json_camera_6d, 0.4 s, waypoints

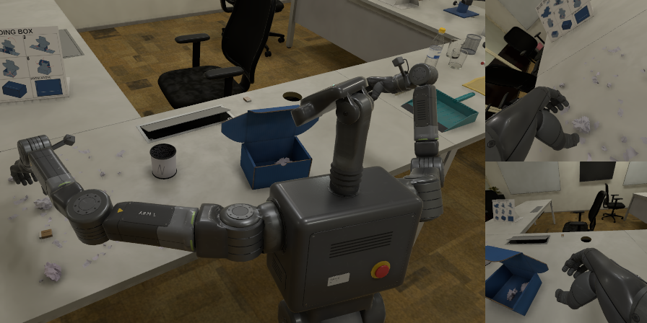R 392 -202 1438, -66 69 30, -29 -60 74, 37, tips 15 21 124, 21 73 125, 4 72 125, -12 73 122, -28 75 109. L -614 70 1275, -6 79 62, 74 45 -51, 58, tips 15 -10 125, 21 -84 125, 4 -83 125, -12 -84 122, -27 -86 109. Base. Camera 963, 6 -79 -61
{"right": {"position": [0.392, -0.202, 1.438], "rotation": [-0.694, -0.401, -0.598, -0.294, -0.601, 0.743], "gripper": 0.037, "thumb": [0.015, 0.021, 0.124], "index": [0.021, 0.073, 0.125], "middle": [0.004, 0.072, 0.125], "ring": [-0.012, 0.073, 0.122], "little": [-0.028, 0.075, 0.109]}, "left": {"position": [-0.614, 0.070, 1.275], "rotation": [0.674, -0.425, 0.604, 0.736, 0.450, -0.505], "gripper": 0.058, "thumb": [0.015, -0.010, 0.125], "index": [0.021, -0.084, 0.125], "middle": [0.004, -0.083, 0.125], "ring": [-0.012, -0.084, 0.122], "little": [-0.027, -0.086, 0.109]}, "base": [0.000, 0.000, 0.000]}

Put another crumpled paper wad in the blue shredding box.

{"right": {"position": [0.392, -0.202, 1.438], "rotation": [-0.693, -0.402, -0.599, -0.294, -0.601, 0.743], "gripper": 0.037, "thumb": [0.015, 0.020, 0.124], "index": [0.021, 0.072, 0.125], "middle": [0.004, 0.072, 0.125], "ring": [-0.012, 0.073, 0.122], "little": [-0.028, 0.075, 0.109]}, "left": {"position": [-0.614, 0.087, 1.288], "rotation": [0.674, -0.425, 0.604, 0.736, 0.450, -0.506], "gripper": 0.076, "thumb": [0.015, 0.001, 0.125], "index": [0.021, -0.095, 0.125], "middle": [0.004, -0.094, 0.125], "ring": [-0.012, -0.095, 0.122], "little": [-0.027, -0.093, 0.108]}, "base": [0.000, 0.000, 0.000]}
